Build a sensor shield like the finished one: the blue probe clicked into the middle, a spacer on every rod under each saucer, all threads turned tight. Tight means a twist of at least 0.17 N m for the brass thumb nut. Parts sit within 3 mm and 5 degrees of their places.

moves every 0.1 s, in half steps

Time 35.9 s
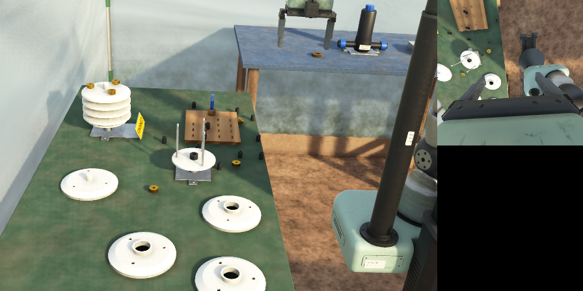C528 R564597578500600500600500503110e638548527

hold
B504500500
B515500500
B529500500
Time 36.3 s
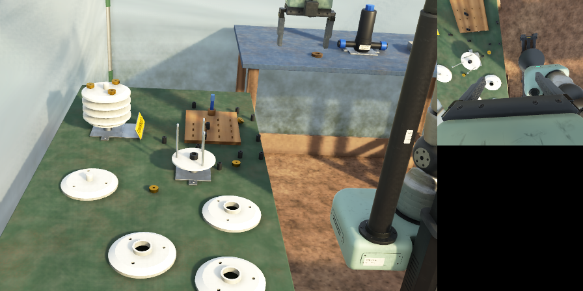C528 R564597581500600500600500503110e638548530

B542500500
B552500500
B557500499
B559500499
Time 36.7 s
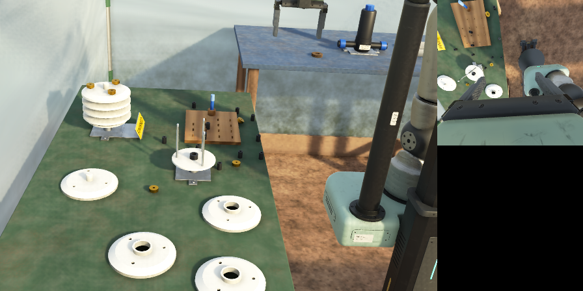C528 R563597605500600500600500503110e637548551

B558500500
B552499500
B543499500
B531501500
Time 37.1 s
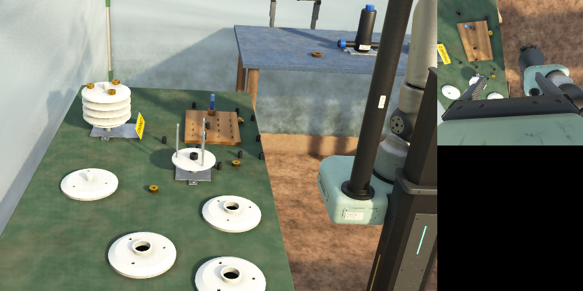C528 R563597625500600500600500503110e637548574

B517501500
hold
hold
hold
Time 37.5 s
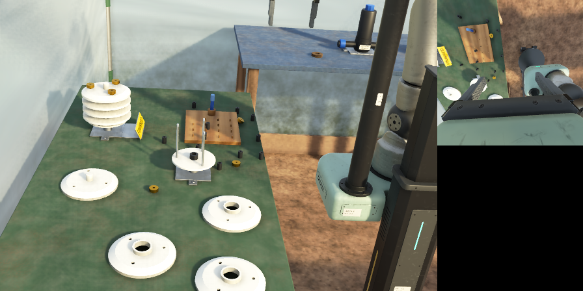C528 R562597629500600500600500503110e637548579

hold
hold
hold
R491510508500498500460
R477522516500496500460
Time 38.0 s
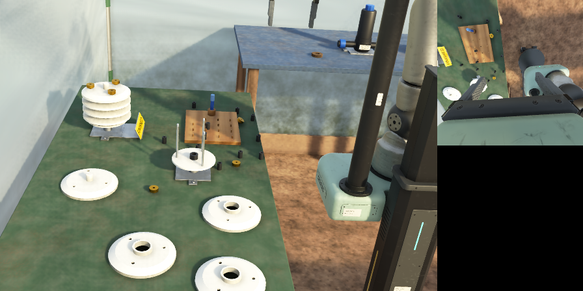C528 R562598629500600500600500503110e636548579

R460542527500494500460
R451558535500492500460
R442574543500490500466
R435580547500488500500
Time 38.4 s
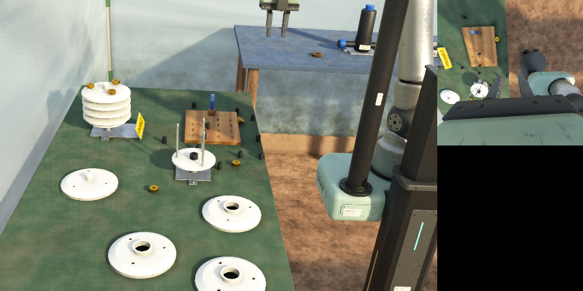C528 R551610637500600500600500509034e629550592

R431582549501486502500
R431584549501486502500
R431584549501486502500
R432584551501486502500
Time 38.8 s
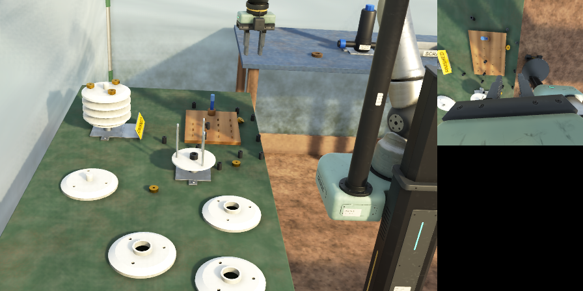C528 R536629648500600500598500520034e617558609

R432582551500484500500
R431582549500486500500
R431584549501486502500
R433582548501486502500
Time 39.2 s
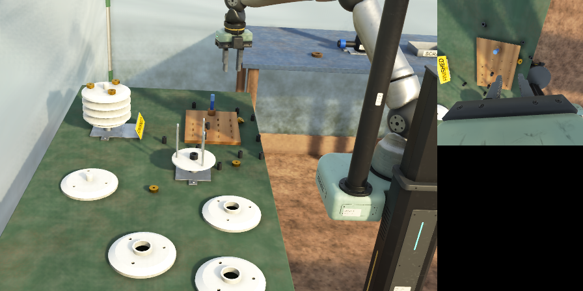C528 R521647659500600499595500531034e602572622

R441574546501490502500
R450564538501492502500
R469548522501494502500
R484536512
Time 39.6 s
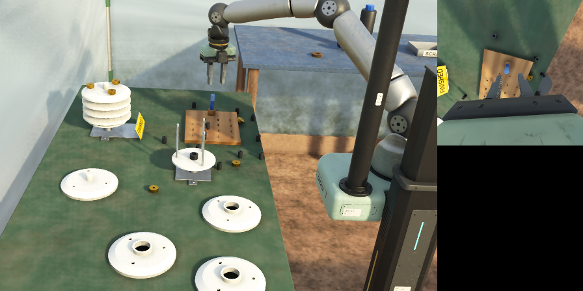C528 R511662666500600499593500537034e591585629

R494518506
hold
R500500500
hold
hold
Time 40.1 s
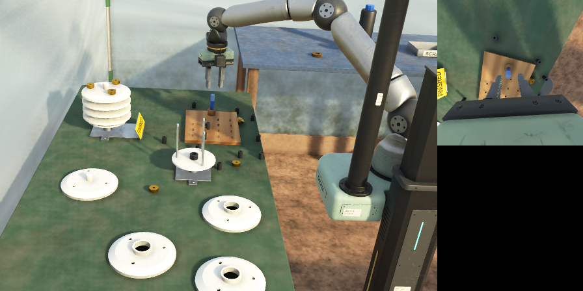C528 R510664667500600500593500537034e590586630

hold
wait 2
R500508496
R498518492
R496526489
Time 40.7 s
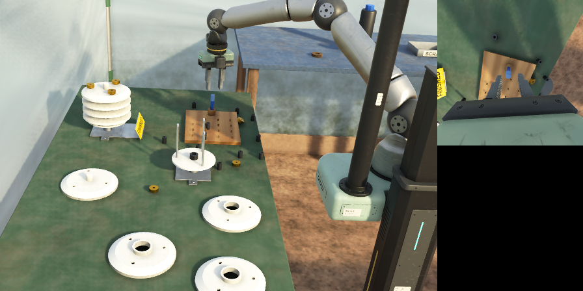C528 R510666666500600500593501537034e590587630

R496532489
R498532492
R499530498
R500524500
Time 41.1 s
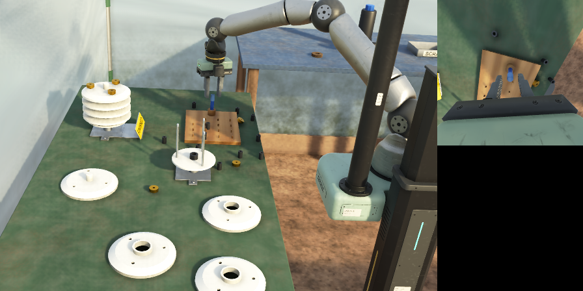C528 R509672665500600500593500537034e589588630

R500516500
R500506500
hold
hold
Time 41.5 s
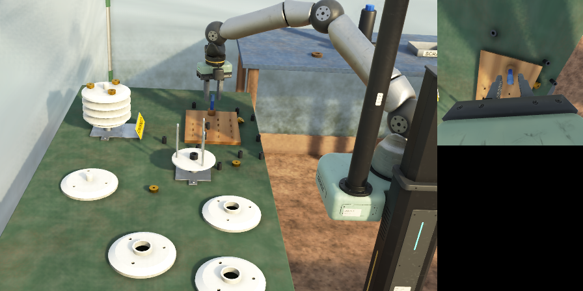C528 R509675665500600500593500537034e588589631

R501500502500500500466
hold
R500500500
hold
hold
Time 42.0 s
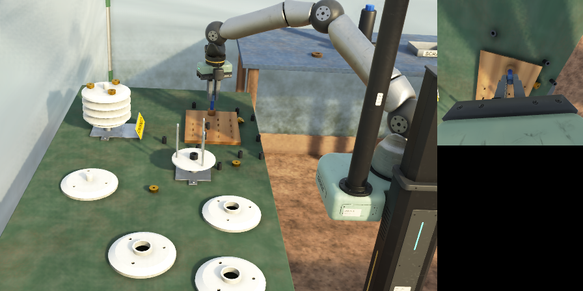C528 R509675665500600500593500537012e588589631

hold
hold
R500478500
R500452500
R501426497500498500500
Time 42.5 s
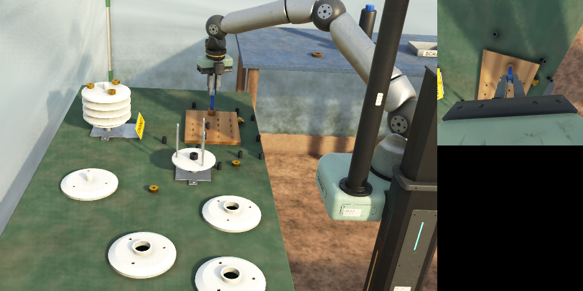C528 R509670665499600500593501537012e589587630

R497416488499496498500e511478487
R493424451502486499500e510470478
R489446416502474499500e510462464
R487460392500466500500
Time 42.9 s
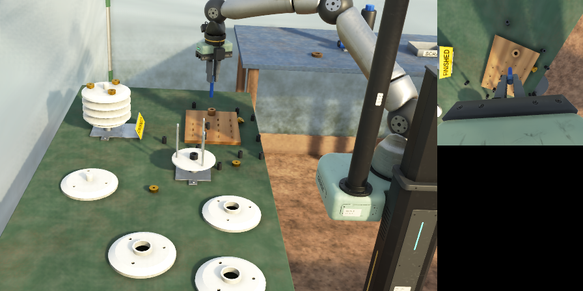C528 R507653652500600501587500550012e592580624

R485468386500464500500
R485472386499462498500
R484472384499458498500
R484472384498456501500
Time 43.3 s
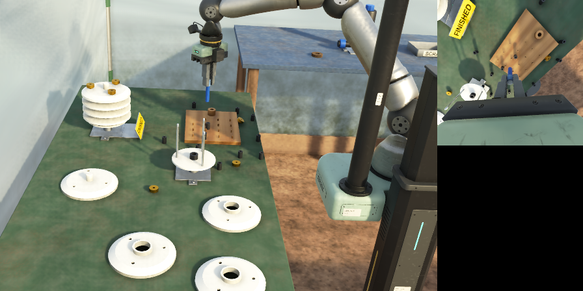C528 R504647629500600500571499571012e592573615

R485470386498456501500
R485470386500456500500
R484472384500458500500
R484472384500458500500e483500471
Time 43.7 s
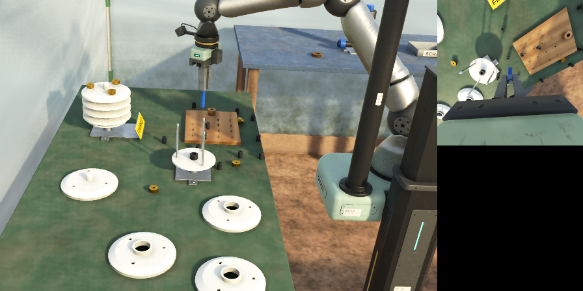C528 R501640601500600500540500592012e591570607

R484472387499460498500
R484482387499462498500
R485496386500464500500
R488532408500470500500
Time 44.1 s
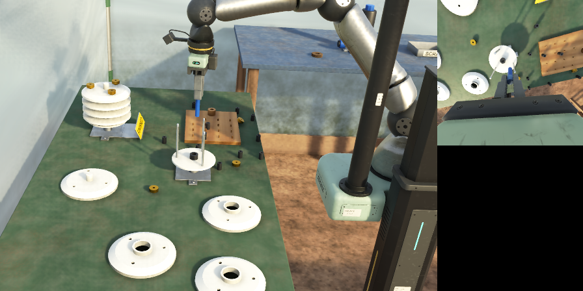C528 R497638576500600500512499599012e585572599

R492566433498478501500
R494584466
R498584489
R500568500500500500500
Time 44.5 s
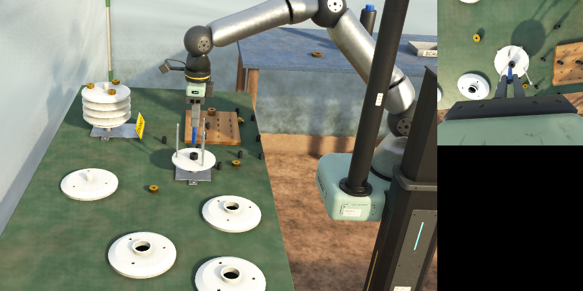C528 R496653570500600500505500600012e580576598

R501546502
R501522502
hold
hold
R500500500
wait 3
R501502502
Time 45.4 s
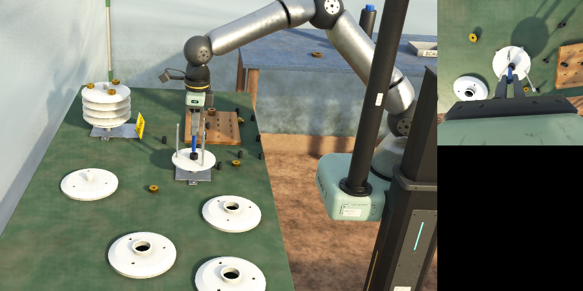C528 R496660570500600500505500600012e579577598

R503504505
R502506508
R501508506
R501510502
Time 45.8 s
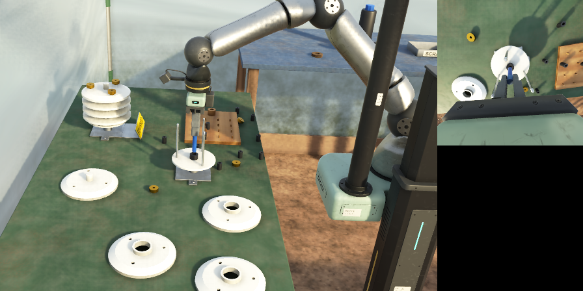C528 R497661571500600500505500600012e579577599

R500512500
R500512500
R500512500
R502510499
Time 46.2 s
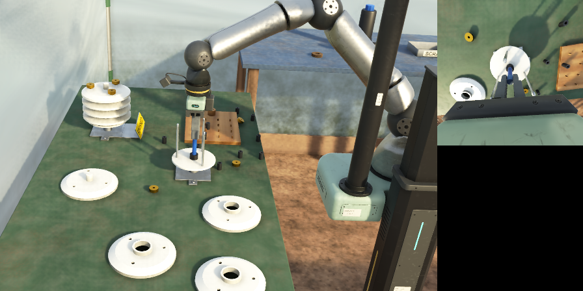C528 R497663571500600500505500600012e578578599

R502510499
R500514500
R500516500
R500514500
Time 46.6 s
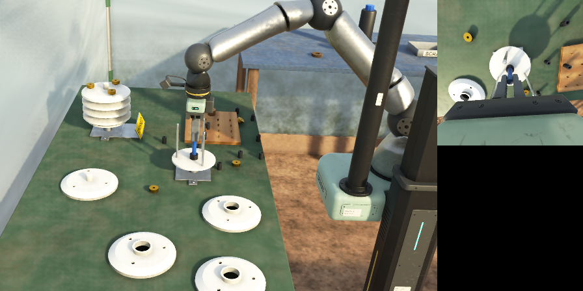C528 R497665571500600500505500600012e578578599

R500500500
hold
hold
hold
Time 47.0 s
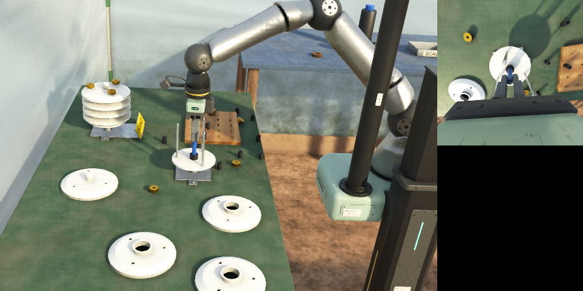C528 R497665571500600500505500600012e578578599

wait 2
R501500497
R501502497
R502506499
R502512499
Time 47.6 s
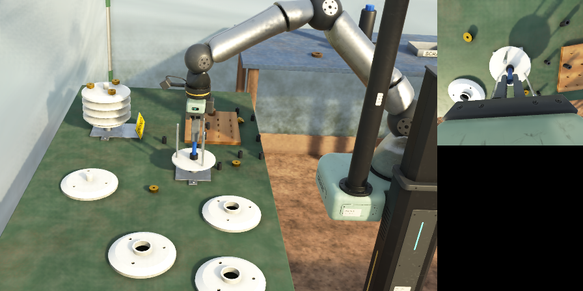C528 R497665571500600500505500600012e578578599

R502516499
R500520500
R500522500
R500520500
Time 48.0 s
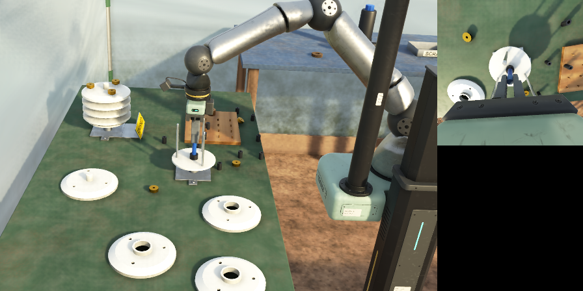C528 R497666571500600500505500600012e578579599

R502520499
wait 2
R502514499
R502506499
R502500499
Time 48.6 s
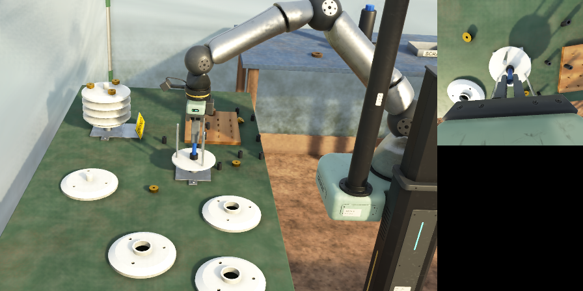C528 R497666571500600500505500600012e578579599

R502496499
hold
hold
hold
R500500500500500500500
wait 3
R500500500500500500513
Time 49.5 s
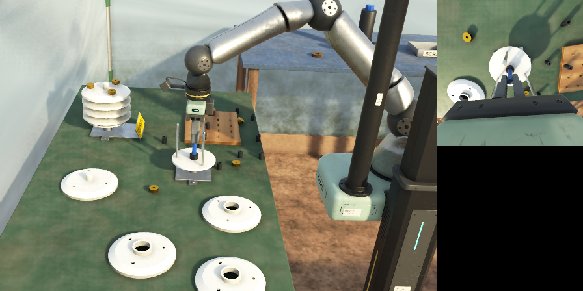C528 R497666571500600500505500600012e578578599

hold
hold
hold
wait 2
R500476500
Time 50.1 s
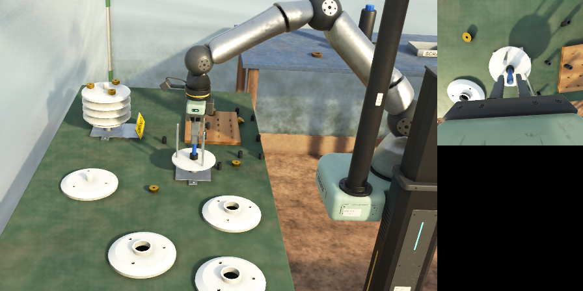C528 R497666571500600500505500600025e578578599

R502450499499500498500
R503428501499506498500
R507424505500516496500
R521440513498538489500
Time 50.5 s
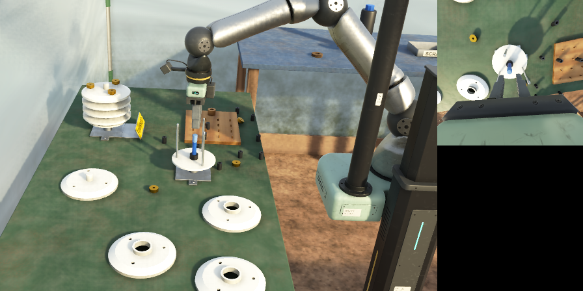C528 R498652571501600500511500599025e581574597

R534468522495558484500
R539496528492568482500
R541514527490572483500
R537524525490572483500
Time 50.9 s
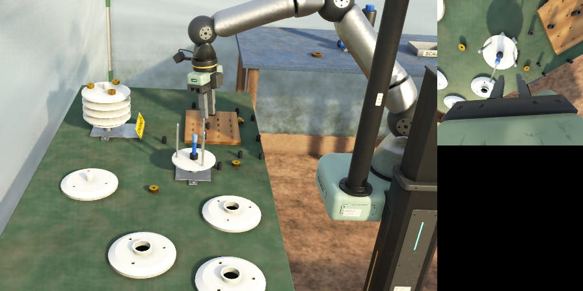C528 R505649576511599493551501586025e585571599

R534528519487570485500
R530528520484570488500
R530528520482570489500
R529530518482570492500e535488528
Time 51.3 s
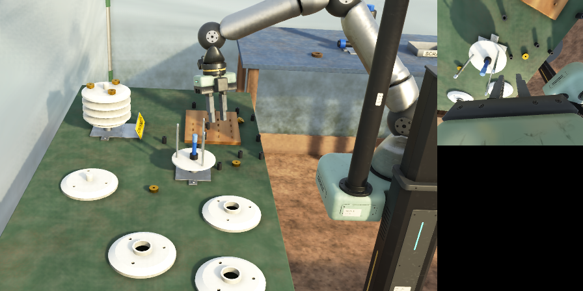C528 R513656581512596473591500541025e591569603

R526532517481570495500
R525534516480570498500
R523540512481570499500
R518546508480570502500
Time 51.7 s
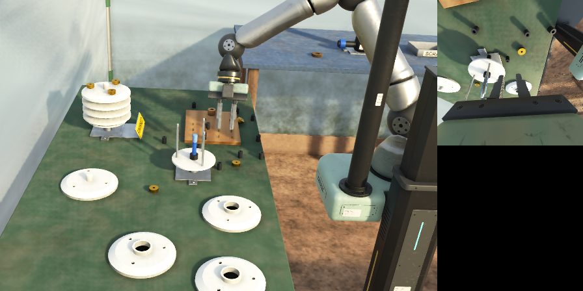C528 R518664584495590457599500488025e599565608

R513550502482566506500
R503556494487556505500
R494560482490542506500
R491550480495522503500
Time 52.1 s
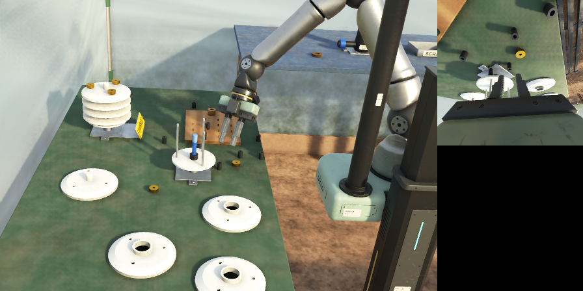C528 R519676583472584454585500448025e602566612

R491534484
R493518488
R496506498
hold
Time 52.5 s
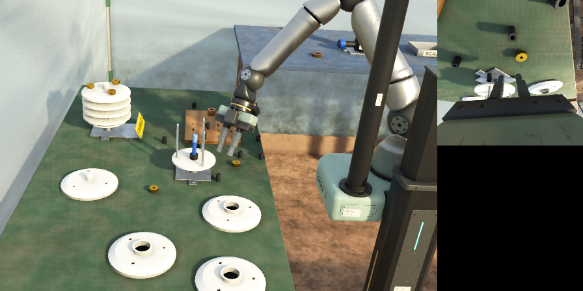C528 R518681581471584455584500445025e599568613

R500500500
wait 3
R503488494498504501500
R504482484496512505500
R509498463488528511500
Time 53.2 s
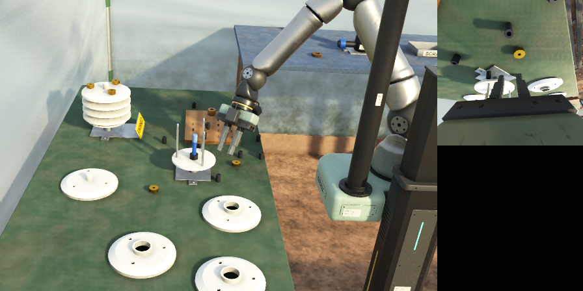C528 R518679579467583455582500442025e601566612

R515522445483540514500
R517534446483544514500
R515534454486542515500e503618650
R507524468489532513500e492616618
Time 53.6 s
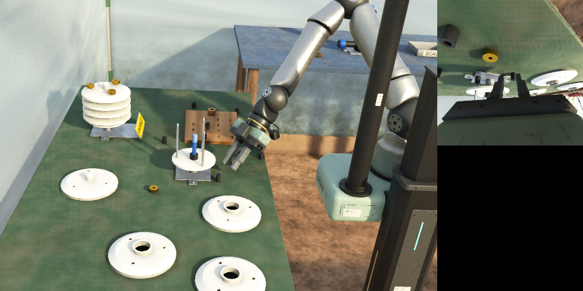C528 R522685568446573459560500420025e604581635

R493518476494518510500e482586566
R493516488499508505500e484550528
R497510495e492520509
Re497504502
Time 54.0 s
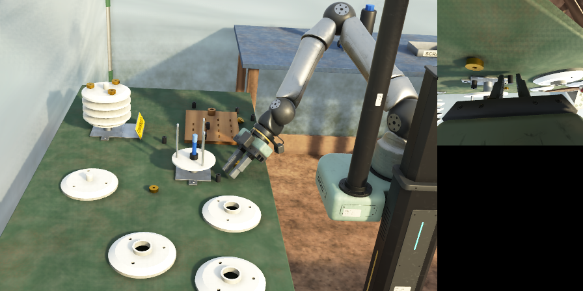C528 R521688564439569462553500415025e601593644

hold
hold
hold
hold
R491502496
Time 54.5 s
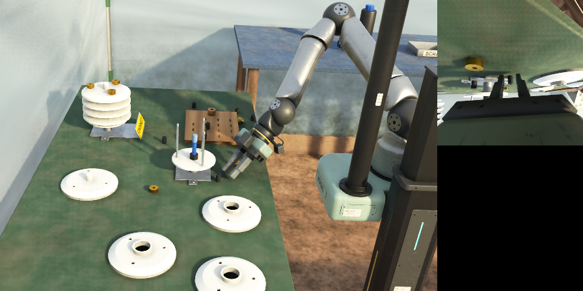C528 R521688564439569462553500415025e601593644

R481504490
R474506483
R471506482
R478506485
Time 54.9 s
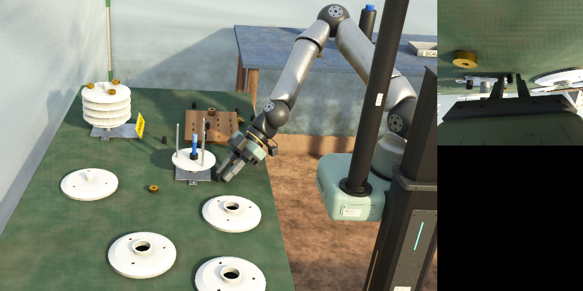C528 R516689561439569462553500415025e595595642

R485504490
R493500495
hold
hold
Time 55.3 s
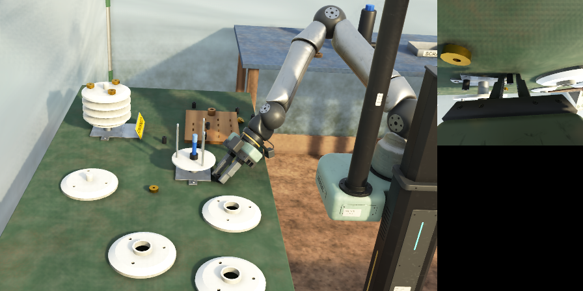C528 R514690560439569462553500415025e593595640

hold
R500500500500500500475
hold
hold
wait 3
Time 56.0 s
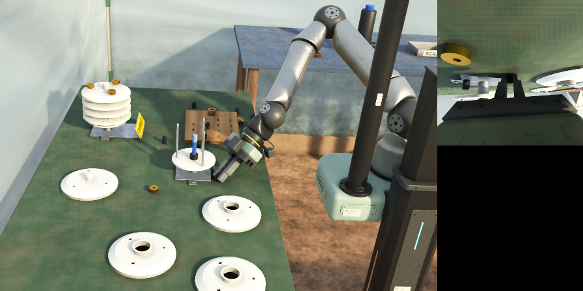C528 R514690560439569462553500415012e593595640

R506498503
R512498509
R519496512
R522496515
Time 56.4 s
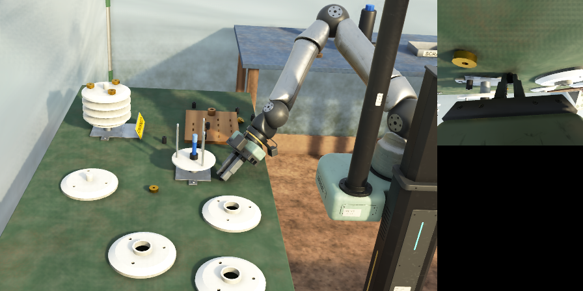C528 R516689562439569462553500415012e596595642

R527496515
R528492516
R523474517
R517454513
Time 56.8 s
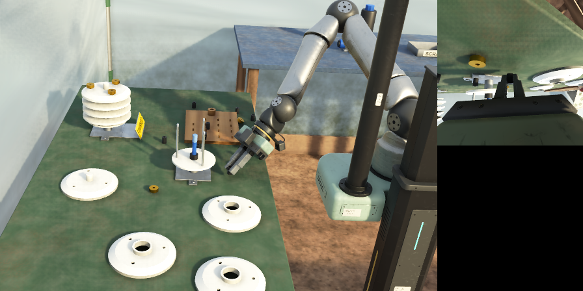C528 R522686565439569462553500415012e603591644

R500434504500496500500
R481420499500494500500
R461414492499494498500
R448414486499492498500
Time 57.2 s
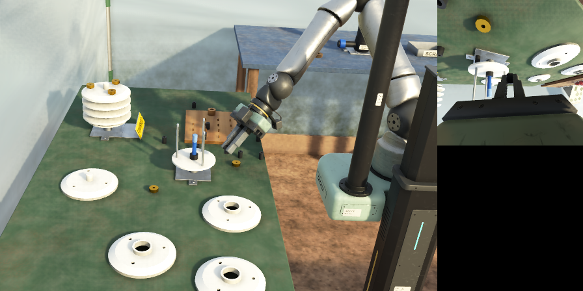C528 R517668565441570459556499417012e611571628

R442418480500492500500
R443422482501494502500
R450432485501494502500
R458446487
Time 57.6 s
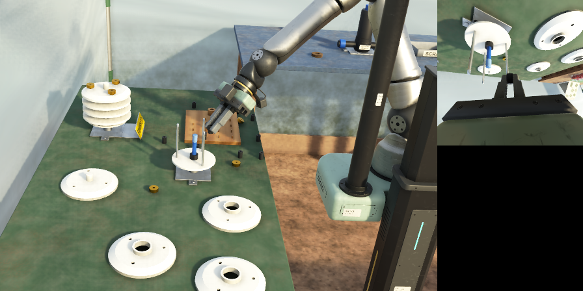C528 R505651561443570457560500420012e611559604

R472474491500498500500
R484498496
R491508501
hold
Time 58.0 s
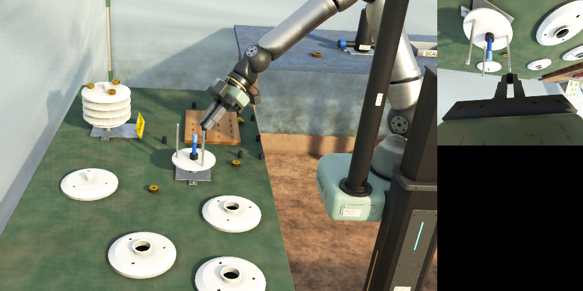C528 R502650560443570456561500421012e609558601

R500502500
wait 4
R500502500
R502506499
R502508499
